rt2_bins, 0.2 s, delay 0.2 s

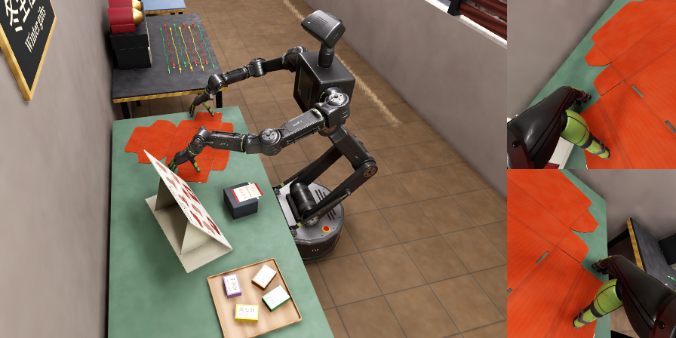R 544 -330 18, -8 0 -100, 95 -32 -8, 96, tips 15 -12 123, 21 106 124, 3 106 125, -13 107 122, -28 104 102. L 682 97 22, -6 2 -100, -95 31 6, 96, tips 15 12 123, 21 -106 124, 4 -106 125, -13 -107 122, -28 -104 102. Base. Camera 714 1368 1198, -20 -70 -68, -97 24 3

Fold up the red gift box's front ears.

0 128 128 128 128 128 128 0 128 128 128 128 128 128 128 128 128 128 128 128 128 128 128 128 128 128 128 128 128 0 128 128 128 128 128 128 128 128 128 128 128 128 128 128 128 128 128 128
